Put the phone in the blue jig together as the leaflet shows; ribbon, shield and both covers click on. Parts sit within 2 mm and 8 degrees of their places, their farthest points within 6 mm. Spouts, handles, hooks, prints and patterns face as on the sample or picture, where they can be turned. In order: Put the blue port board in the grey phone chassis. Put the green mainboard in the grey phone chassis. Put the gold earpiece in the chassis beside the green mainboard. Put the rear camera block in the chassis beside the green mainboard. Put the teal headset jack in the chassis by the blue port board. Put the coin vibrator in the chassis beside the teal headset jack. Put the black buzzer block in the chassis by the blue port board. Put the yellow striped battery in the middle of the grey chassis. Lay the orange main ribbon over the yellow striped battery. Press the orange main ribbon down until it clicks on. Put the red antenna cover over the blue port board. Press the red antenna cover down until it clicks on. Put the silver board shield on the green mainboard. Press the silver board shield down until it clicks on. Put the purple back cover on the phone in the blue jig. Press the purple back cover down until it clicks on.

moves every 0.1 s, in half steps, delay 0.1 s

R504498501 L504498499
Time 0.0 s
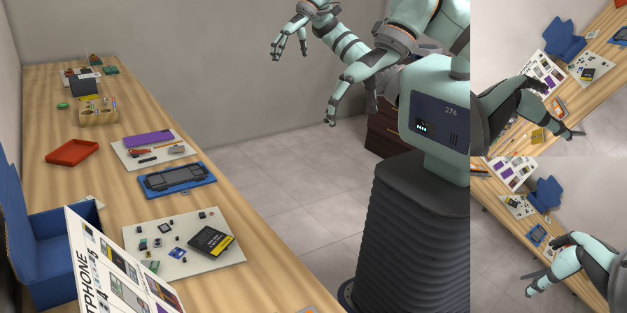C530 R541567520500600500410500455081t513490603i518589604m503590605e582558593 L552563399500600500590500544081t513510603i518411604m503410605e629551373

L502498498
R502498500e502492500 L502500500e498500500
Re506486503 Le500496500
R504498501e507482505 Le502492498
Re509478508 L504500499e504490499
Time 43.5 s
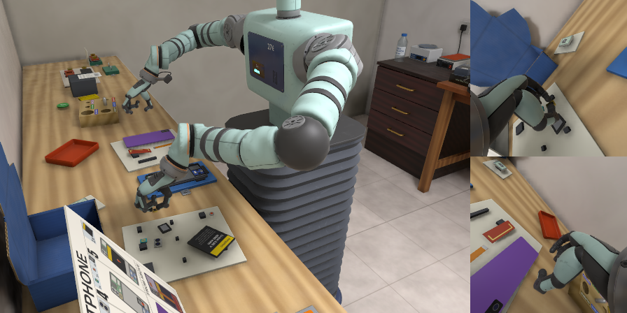C530 R418621545500600500411500455025t513513591i514564592m505537562e465573625 L452636429500600500593500537002t515472590i515452591m505462554e527572388

L499498605500492500500
L500498603500494500500e431526557
L499502596500496500500
L500508585502496501500
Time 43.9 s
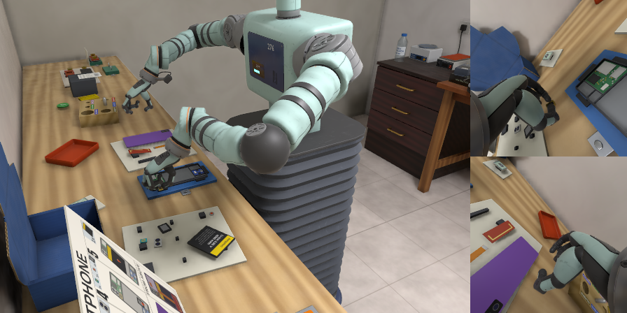C530 R418621545500600500411500455025t513513591i514564592m505537562e465573625 L451636452500600499591500542002t515472590i515452591m505462554e513579399

L500516558
L502522532500498500500
L503516513
L504504502
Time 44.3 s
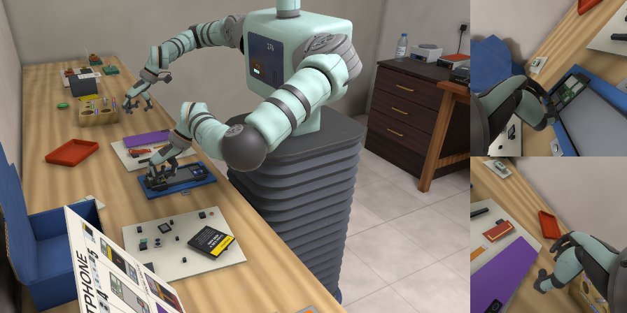C530 R418621545500600500411500455025t513513591i514564592m505537562e465573625 L451639465500600499590500544002t515472590i515452591m505462554e505585409

hold
hold
hold
hold
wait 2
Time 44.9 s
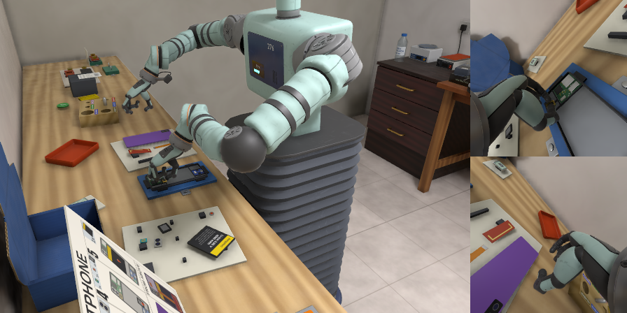C530 R418621545500600500411500455025t513513591i514564592m505537562e465573625 L451640466500600500590500544002t515472590i515452591m505462554e505585410

hold
L504496497
hold
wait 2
L501502498509496504500
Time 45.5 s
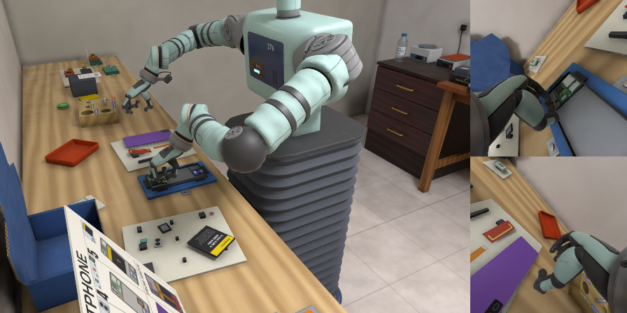C530 R418621545500600500411500455025t513513591i514564592m505537562e465573625 L451640466500600500590500544002t515472590i515452591m505462554e505585409

L500506500514490507500
L503508499511492505500
L503508499507496504500
L503506499
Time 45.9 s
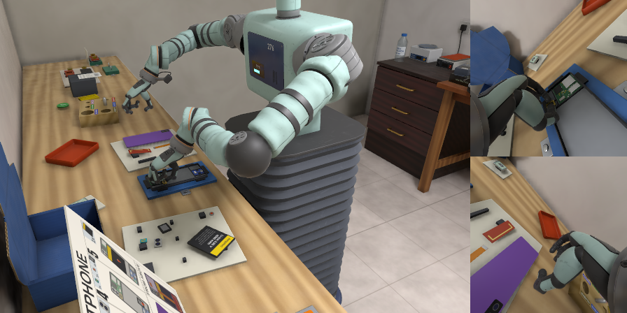C530 R418621545500600500411500455025t513513591i514564592m505537562e465573625 L451642466496600507587500549002t515472590i515452591m505462554e507587408

Lt500498500
Lt500499500i500501500
Lt500501500i500499500
L503496499i500498500
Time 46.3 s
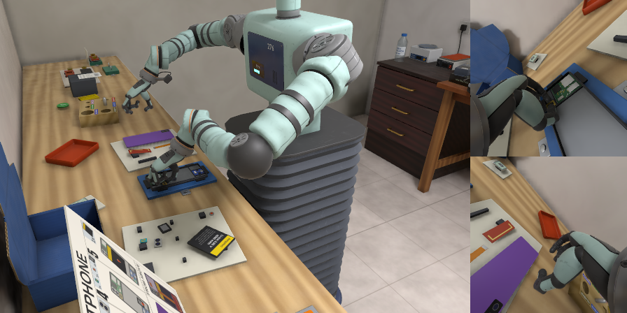C530 R418621545500600500411500455025t513513591i514564592m505537562e465573625 L451643466496600508587500549002t515472590i515452591m505462554e508588408

Lt500502500i500497500
Li499497500m500501503
Lm500500505
Lm500500505
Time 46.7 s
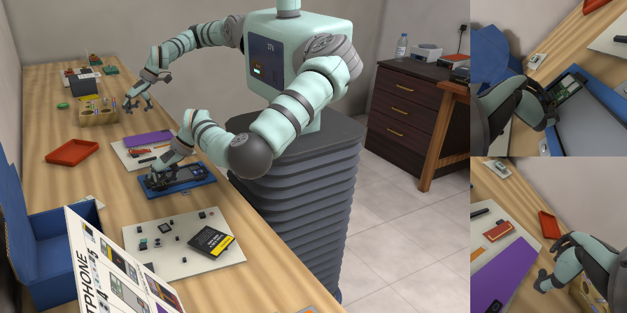C530 R418621545500600500411500455025t513513591i514564592m505537562e465573625 L451643466496600508587500549005t514473590i515449591m505463555e508588408

Li500499500m500500505
Lm500501503
Lm500501503
hold
hold
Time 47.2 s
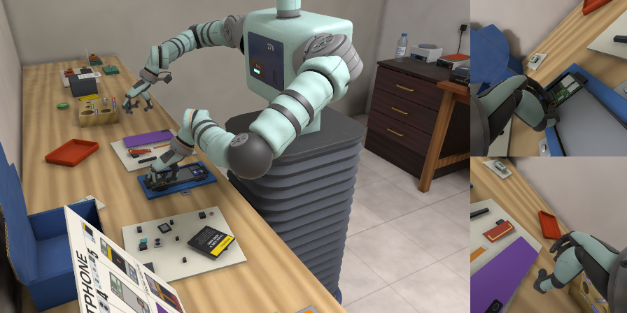C530 R418621545500600500411500455025t513513591i514564592m505537562e465573625 L451643466496600508587500549006t514474590i515448591m506464562e508588408

L503480495
L504466484499498502500e498476486
L507464459500492500500
L509470437500488500500
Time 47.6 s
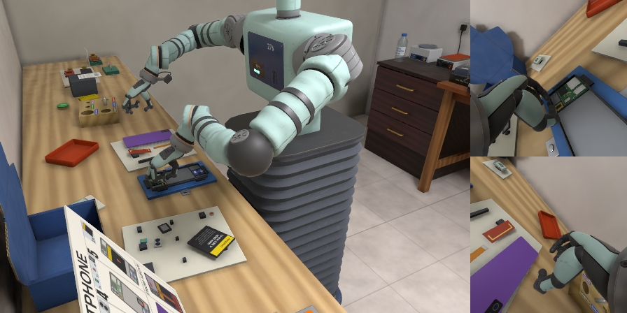C530 R418621545500600500411500455025t513513591i514564592m505537562e465573625 L451638463495600508587500550006t514474590i515448591m506464562e508586407

L507480454500492500500e540526482
Le546580512
Le546600534
Le548600546
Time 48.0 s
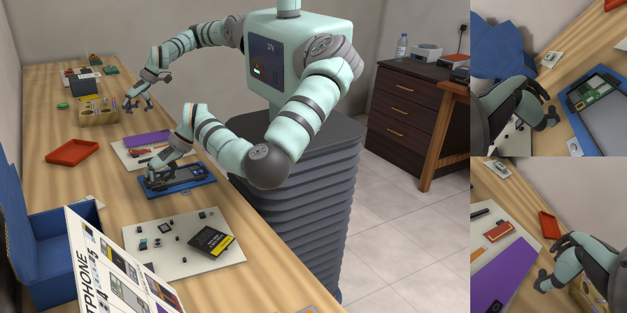C530 R418621545500600500411500455025t513513591i514564592m505537562e465573625 L452635456495600508584500554006t514474590i515447591m506464562e516591403

Le547596559
Le546590570
Le541582579
L504498497t500501500i500498500e538570586
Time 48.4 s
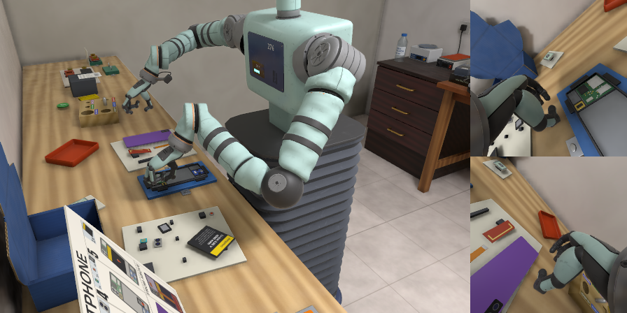C530 R418621545500600500411500455025t513513591i514564592m505537562e465573625 L452635456496600508584499554006t514474590i515447591m506464562e526611415

L507498463497486501500t500507500i499493500e533546559
L512498419496468500500t499509500i499491500e528520516
L514498400496454498500e518510504
L512498403496444498500e504510518
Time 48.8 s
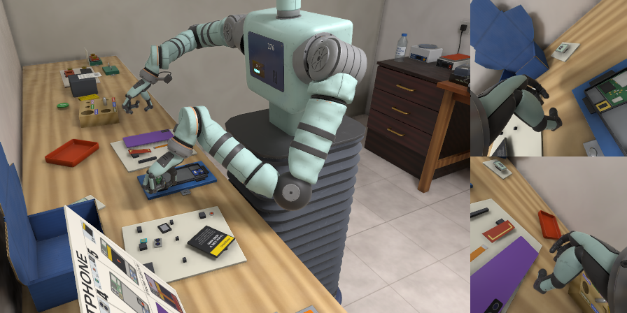C530 R418621545500600500411500455025t513513591i514564592m505537562e465573625 L453635444495600506574500567016t514481590i514440591m506464562e534622426

L510498418496440498500e492510534
L508496430496442498500e481508542
L507496436496442496500e473504545
L507496441497440496500e466500546
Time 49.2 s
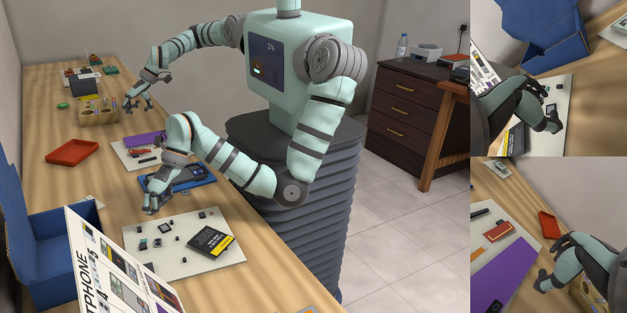C530 R418621545500600500411500455025t513513591i514564592m505537562e465573625 L455636426496600503539499592019t514483590i514438591m506464562e533624433

L505496445497444496500e462496539
L506498447497448496500e462490530
L505500453496456498500
L504502464498464499500
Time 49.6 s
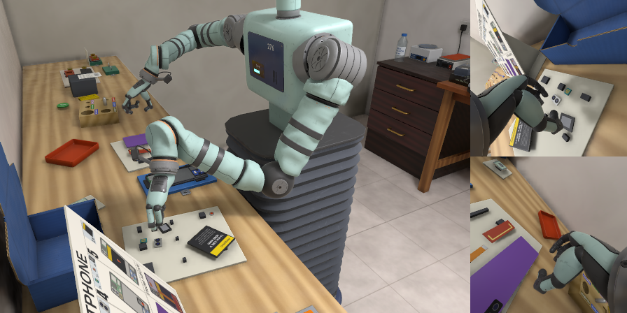C530 R418621545500600500411500455025t513513591i514564592m505537562e465573625 L457636414499600501499499600019t514483590i514438591m506464562e526623441

L504506473498474499500
L503508481498484499500
L501506489500492500500
L502502496
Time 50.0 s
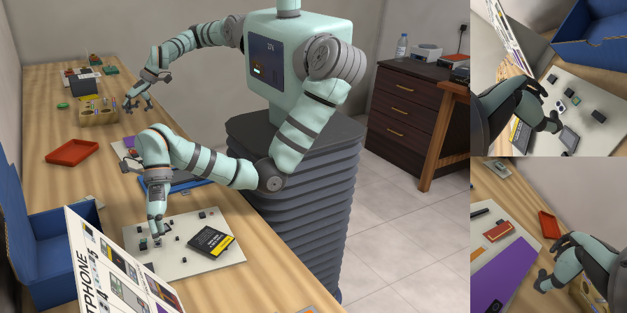C530 R418621545500600500411500455025t513513591i514564592m505537562e465573625 L457638409500600500482500598019t514483590i514438591m506464562e522622443

hold
hold
L500514500499498502500
L500530500
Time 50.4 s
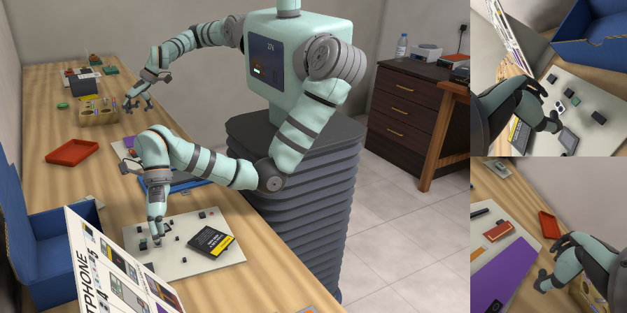C530 R418621545500600500411500455025t513513591i514564592m505537562e465573625 L457639409500600500482500598019t514483590i514438591m506464562e522622443

L501532498500498500500
L504526497
L503514499
hold
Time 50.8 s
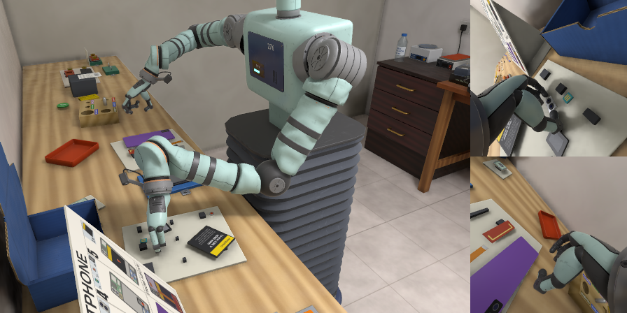C530 R418621545500600500411500455025t513513591i514564592m505537562e465573625 L457646408500600500480500598019t514483590i514438591m506464562e524622441

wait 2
Lt501497500i500502501
Lt501495500i500504501
hold
L502500501500500500500i500505500
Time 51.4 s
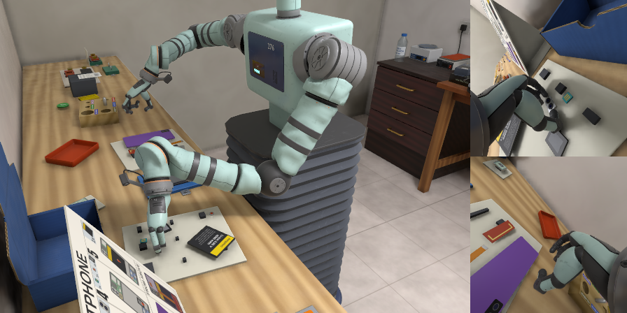C530 R418621545500600500411500455025t513513591i514564592m505537562e465573625 L457646408500600500480500598017t514481590i514439591m506464562e524622441

Li501505500
Lt500499500i501505500
Lt499502500i500501500
Lt499499499i500502499m500500498
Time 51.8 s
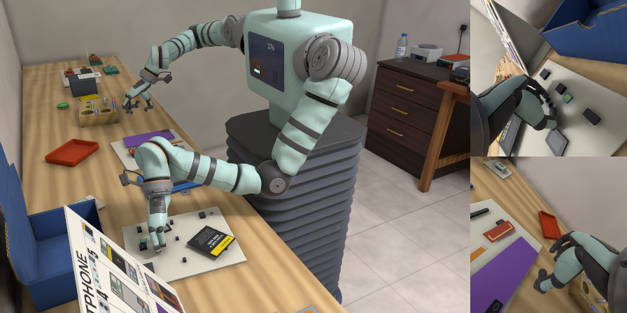C530 R418621545500600500411500455025t513513591i514564592m505537562e465573625 L457646408500600499480501598013t514478590i514442591m506464562e524622441

Lt500498499m500500497
Lt501496499i501504499
Lm500500497
Lm500500497
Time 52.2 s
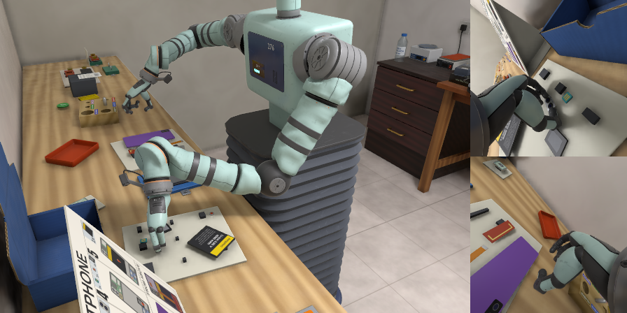C530 R418621545500600500411500455025t513513591i514564592m505537562e465573625 L457646408500600500480500598012t514478590i514442591m506464559e524622441

hold
L503498499m500500497
hold
L503496499
L501478503
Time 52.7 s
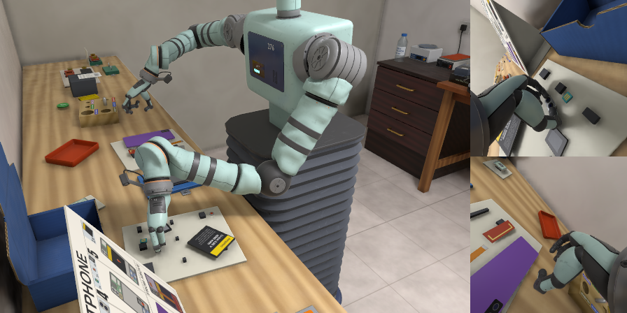C530 R418621545500600500411500455025t513513591i514564592m505537562e465573625 L457646408500600500480500598012t515478590i515443591m506464556e524622441

L500458509500506500500t500497499i500504499m500499499
L496450536500524500500
L490452564500542500500
L487468581500554500500e515508501
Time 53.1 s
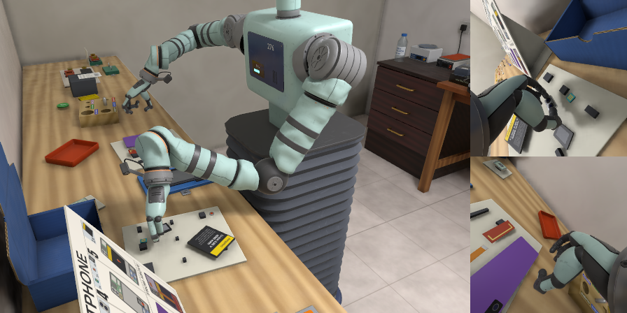C530 R418621545500600500411500455025t513513591i514564592m505537562e465573625 L456639412500600500488500599013t515478590i514443591m506463555e523622444

L487486585500560500500e521508484
L488496583500562500500e520506474
L487500581501564498500e514502467
L487500581503564499500e508494462
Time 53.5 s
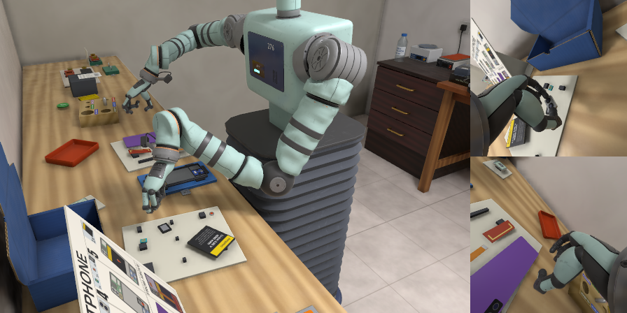C530 R418621545500600500411500455025t513513591i514564592m505537562e465573625 L453635430500600499531501595013t515478590i514443591m506463554e527624442

L486498582502564501500
L486498582502560501500
L487502581503556499500
L488506572503548499500e482482473
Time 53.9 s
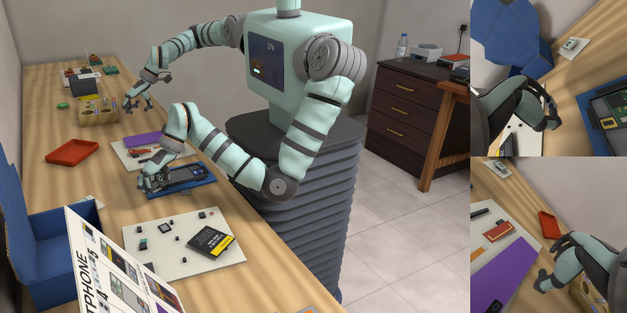C530 R418621545500600500411500455025t513513591i514564592m505537562e465573625 L449635449499600499571501570013t515478590i514443591m506463554e527622435

L490510560502538501500
L494516539502524501500
L496518521503514499500
L500512509
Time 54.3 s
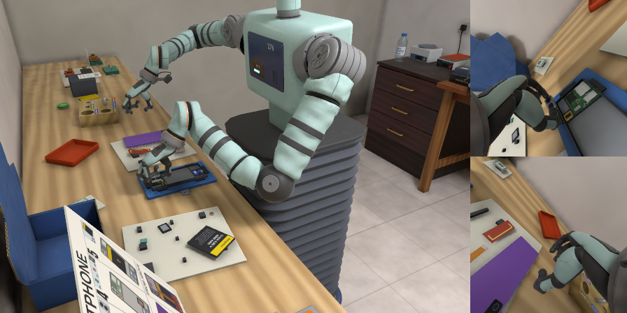C530 R418621545500600500411500455025t513513591i514564592m505537562e465573625 L447638462500600499588501547013t515478590i514443591m506463554e524619431

hold
hold
hold
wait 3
L503502499504502502500
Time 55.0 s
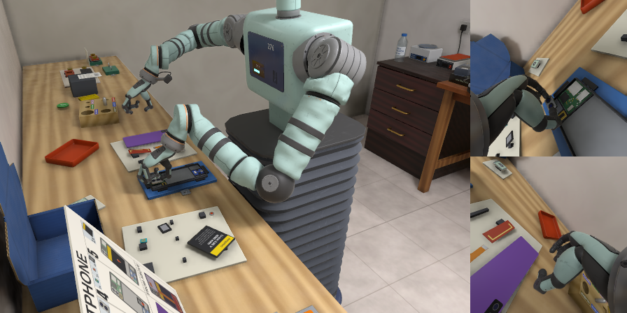C530 R418621545500600500411500455025t513513591i514564592m505537562e465573625 L446639463500600500589500545013t515478590i514443591m506463554e524619431

L503508499507502504500
L503510499507502504500
L503508499
L503504499
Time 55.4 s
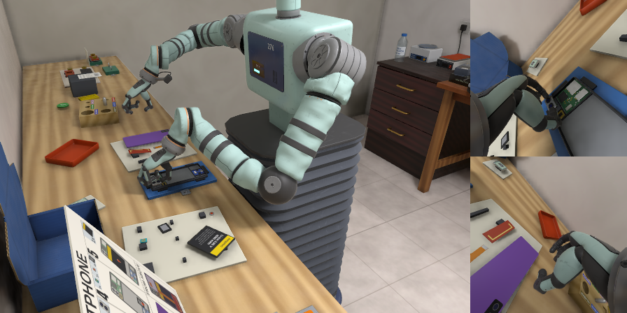C530 R418621545500600500411500455025t513513591i514564592m505537562e465573625 L446641463498600504590500543013t515478590i514443591m506463554e526619429

Li500503499
Lt500499500i500501500
Lt500501500i500499500
Lt500502500
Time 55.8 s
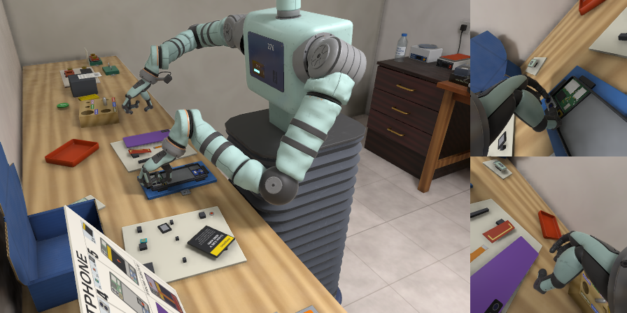C530 R418621545500600500411500455025t513513591i514564592m505537562e465573625 L446642463498600504590500543013t515478590i514443591m506463554e526619429

Lt500502500i500498500
Lt500502500
hold
Lm500501503
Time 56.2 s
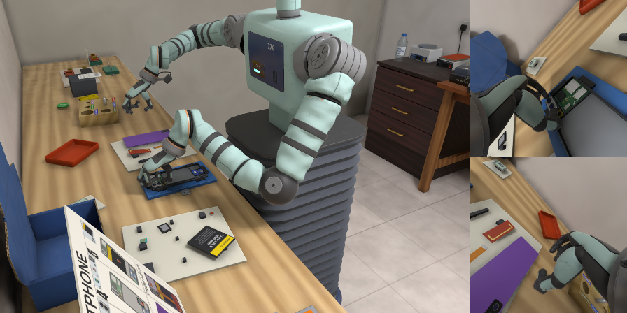C530 R418621545500600500411500455025t513513591i514564592m505537562e465573625 L446642463498600504590500543016t515480590i514441591m506463554e526619428

Lm500500505
Lm500501506
Lm500500505
L504494497
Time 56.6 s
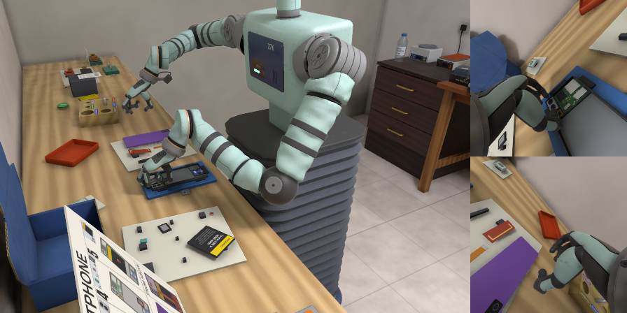C530 R418621545500600500411500455025t513513591i514564592m505537562e465573625 L446642463498600504590500543017t514481590i514441591m506463559e526619428

L504480493
L504468484m500500501
L504468455499502502500e504486466
L505474422497506501500t500497500i500503500
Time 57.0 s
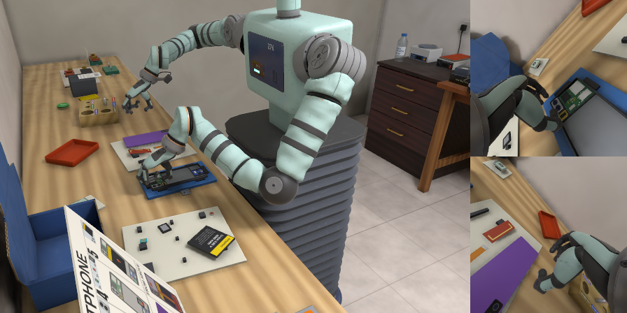C530 R418621545500600500411500455025t513513591i514564592m505537562e465573625 L446639462498600504590500543017t514481590i514441591m506464562e526619428

L506484398498512499500i500503499
L505492386498514499500t500490497i501509496m500500498
L505496382496514498500t499499500i500501500m499500500
L507498383496514498500t500493498i501507498m500500499
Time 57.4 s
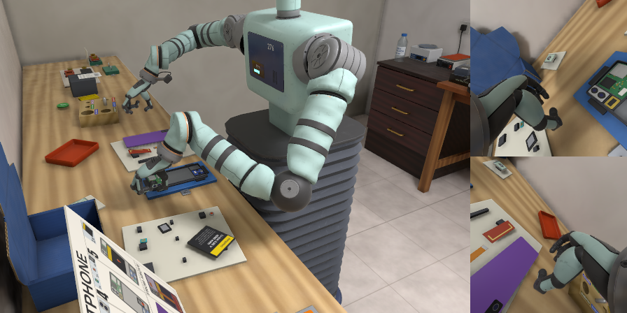C530 R418621545500600500411500455025t513513591i514564592m505537562e465573625 L447635441499600503593500536011t514477590i515444590m506464562e532613413

L507498387498514499500t500503501i499497502m500500501
L506502398498512499500
L504510424497506501500
L503516450497504501500t500502501
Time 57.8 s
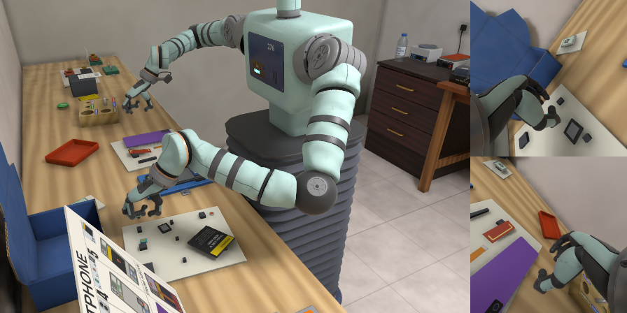C530 R418621545500600500411500455025t513513591i514564592m505537562e465573626 L448636417500600501596500526009t514476590i515445591m505464562e540604400

L504510475
hold
hold
hold
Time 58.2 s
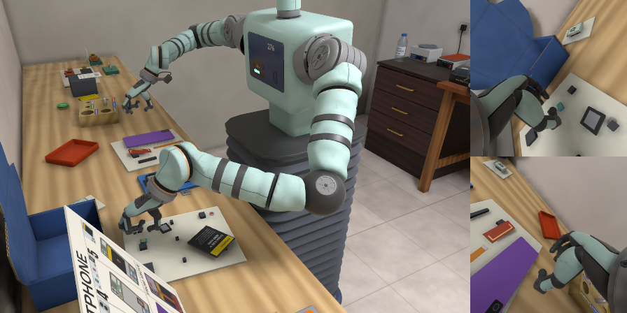C530 R418621545500600500411500455025t513513591i514564592m505537562e465573625 L448638410500600500597500525011t514478590i514444591m505464562e543603399

hold
hold
L501498503
hold
hold
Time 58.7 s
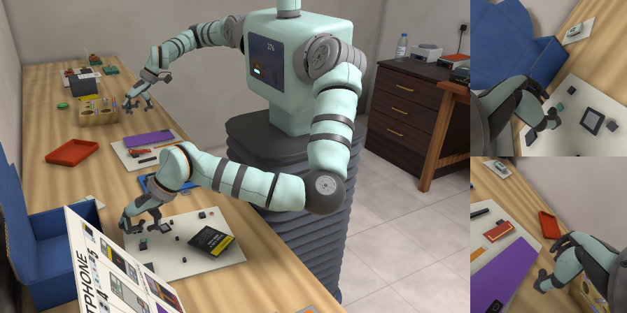C530 R418621545500600500411500455025t513513591i514564592m505537562e465573625 L448638410500600500597500525011t514478591i514444591m505464562e543603399

hold
L502514501
L502530501
L502532501
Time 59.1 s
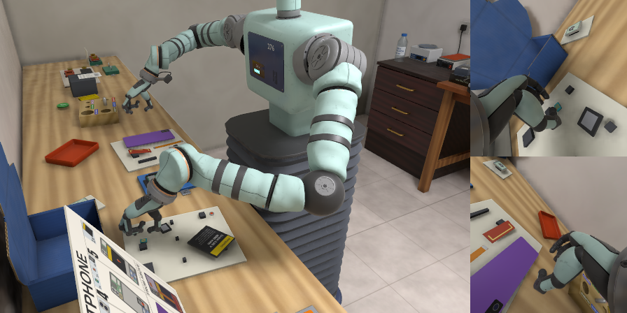C530 R418621545500600500411500455025t513513591i514564592m505537562e465573625 L448641410500600500597500525011t514478591i514444591m505464562e543604399

L502526501
L502514501
hold
Li500500501
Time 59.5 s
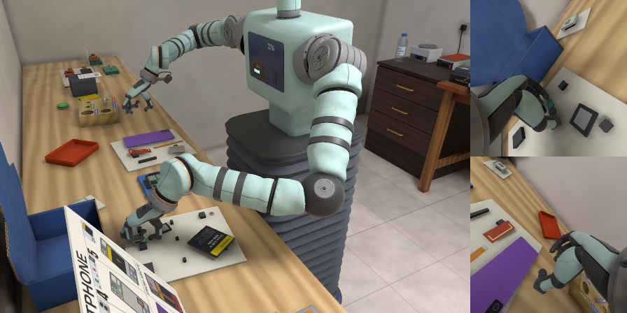C530 R418621545500600500411500455025t513513591i514564592m505537562e465573625 L448646410500600500597500525011t514478590i514444591m505464562e543606401

Lt500497500i500502501
Lt500495500i500504501
Li500504500
Li500505500
Li501505500
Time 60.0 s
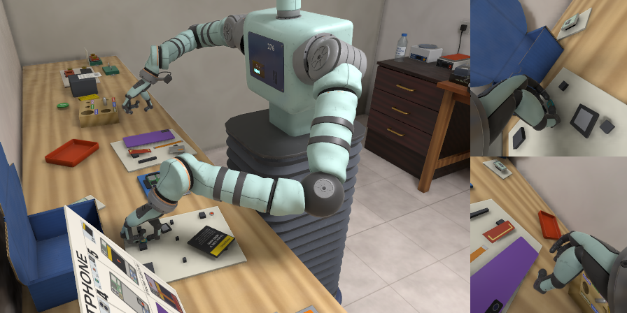C530 R418621545500600500411500455025t513513591i514564592m505537562e465573625 L448646410499600500597501525007t514474590i515446591m505464562e543606401

Lt500499500
L504500500t500503500i500501500
Lt500500499i500502499m500500499
Lt501498499m500500497
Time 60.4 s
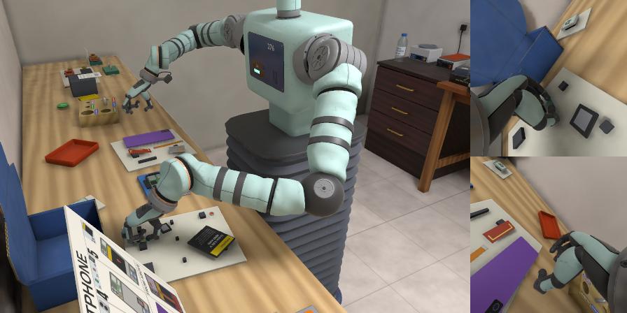C530 R418621545500600500411500455025t513513591i514564592m505537562e465573625 L448646410499600500597501525005t514473591i515448591m505464562e543606401

Lt501497499i501503499
Lm500500497
Li500504499m500500497
hold
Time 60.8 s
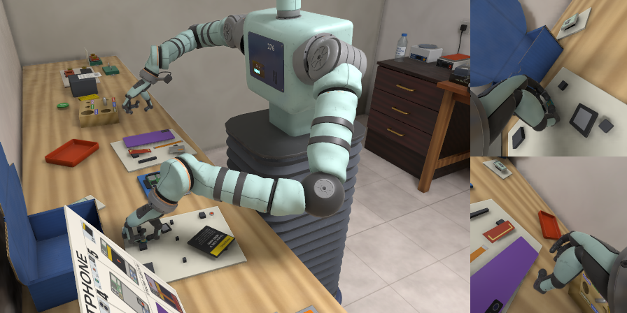C530 R418621545500600500411500455025t513513591i514564592m505537562e465573625 L448646410500600500597500525004t515473590i516449591m505464559e543606401

Lm500500497
hold
L504496502
L504480502
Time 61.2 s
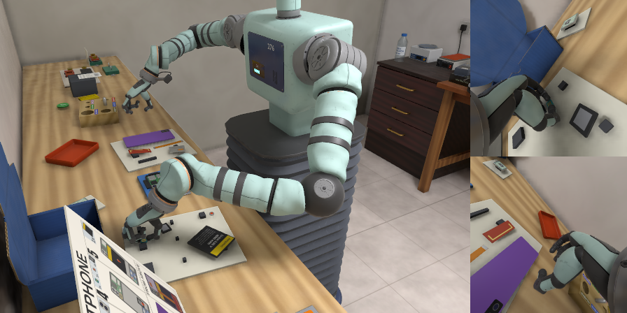C530 R418621545500600500411500455025t513513591i514564592m505537562e465573625 L448646410500600500597500525004t515473590i515449591m505464556e543606401

L507460508t500497499m500499499
L516448535500498500500
L529450563500496500500
L539468587500494500500
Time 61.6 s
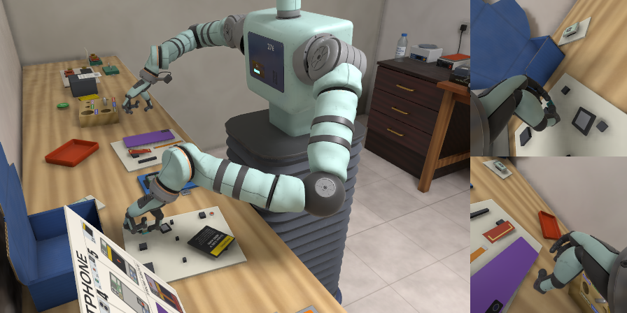C530 R418621545500600500411500455025t513513591i514564592m505537562e465573625 L449639414500600500597500525005t515473590i515450591m505463555e543605400

L545486598500490500500
L547496604501490498500
L547498606501490498500
L547498606500490500500
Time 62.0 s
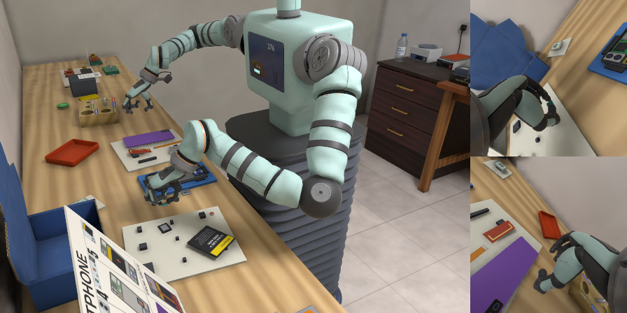C530 R418621545500600500411500455025t513513591i514564592m505537562e465573625 L458635434500600499595501531005t515473590i515450591m505463554e543611406

L547498604500490500500e490548573
L547498604501490498500e493548586
L547498604501490498500e498548597
L545502598500492500500e506544599
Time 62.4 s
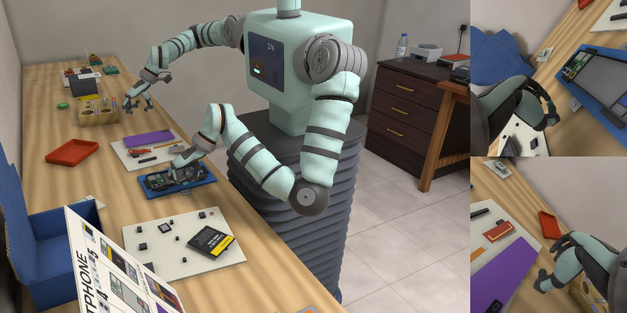C530 R418621545500600500411500455025t513513591i514564592m505537562e465573625 L468635457500600500592500539005t515473590i515450591m505463554e542622422

L539508587500492500500e513534587
L530516562
L518522536
L509518513
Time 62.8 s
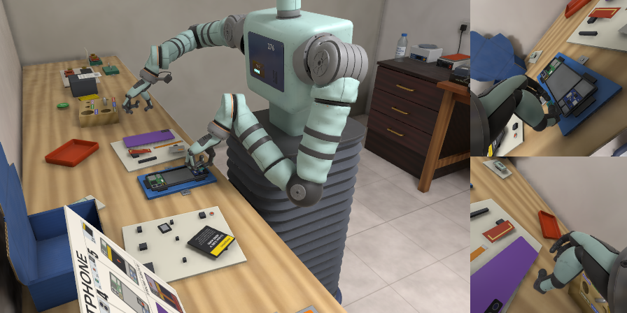C530 R418621545500600500411500455025t513513591i514564592m505537562e465573625 L476637476500600499590501544005t515473590i515450591m505463554e544629440

hold
L503498499
hold
hold
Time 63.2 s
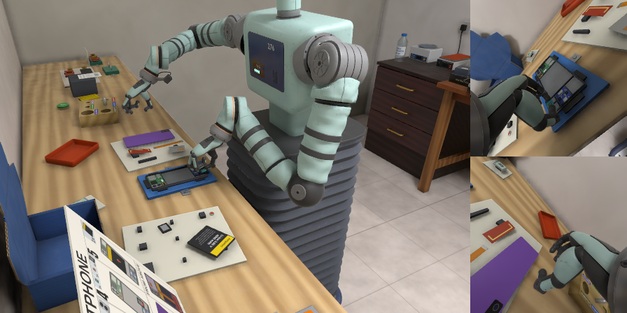C530 R418621545500600500411500455025t513513591i514564592m505537562e465573625 L477640478500600500590500544005t515473590i515450591m505463554e544630440

hold
hold
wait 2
L502498496500498500500
hold
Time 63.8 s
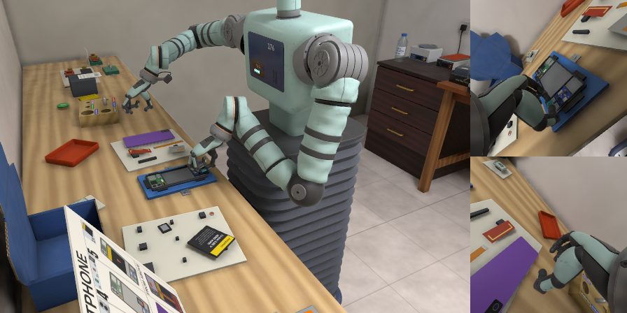C530 R418621545500600500411500455025t513513591i514564592m505537562e465573625 L477640478500600500590500544005t515473590i515450591m505463554e544630440

hold
hold
L501502498507504504500
L501504498514506507500
L502506496513504506500
